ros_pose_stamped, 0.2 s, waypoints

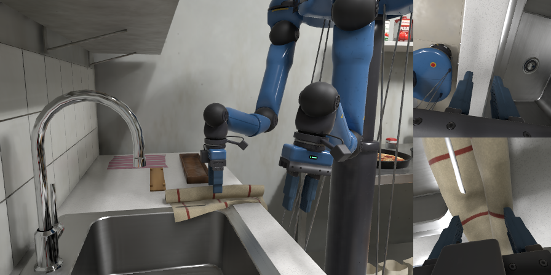R 434 85 57, 0 0 -100, -3 -100 0, 66. L 335 428 121, 18 2 -98, 98 -3 18, 30. Base. Camera 646 1001 370, -20 -97 -17, -98 20 0
right_pose: {position: {x: 0.4339, y: 0.0847, z: 0.0568}, orientation: {x: 1.000, y: -0.013, z: 0.002, w: 0.001}}
right_gripper: {position: 0.0663}
left_pose: {position: {x: 0.3354, y: 0.4281, z: 0.1209}, orientation: {x: 0.714, y: 0.695, z: 0.070, w: 0.055}}
left_gripper: {position: 0.0297}
base: {forward: 0.0000, left: 0.0000, turn_left: 0.000}

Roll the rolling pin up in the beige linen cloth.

right_pose: {position: {x: 0.4335, y: 0.0614, z: 0.0426}, orientation: {x: 1.000, y: -0.013, z: 0.001, w: -0.001}}
left_pose: {position: {x: 0.3354, y: 0.4275, z: 0.1215}, orientation: {x: 0.714, y: 0.695, z: 0.071, w: 0.055}}
base: {forward: 0.0001, left: -0.0001, turn_left: 0.000}
